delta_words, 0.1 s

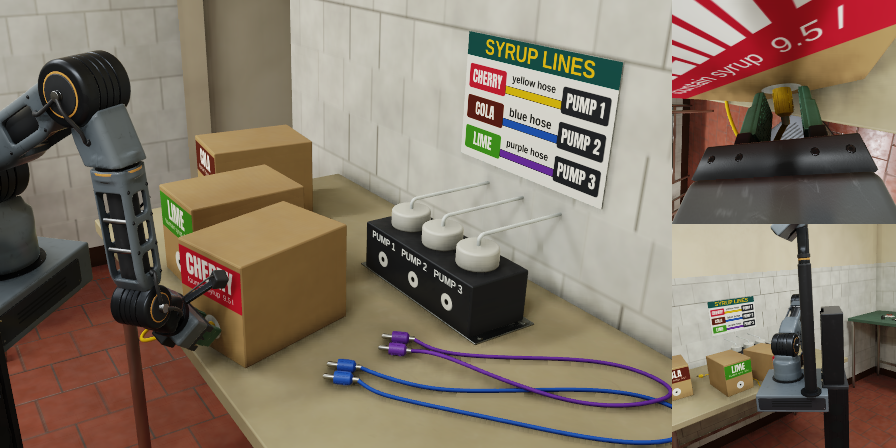R -236 691 1157, 35 64 69, 68 34 -66, 36. Base. Camera 751, 0 39 92, 100 0 0

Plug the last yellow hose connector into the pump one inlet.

R up 2 near 1 B500500500
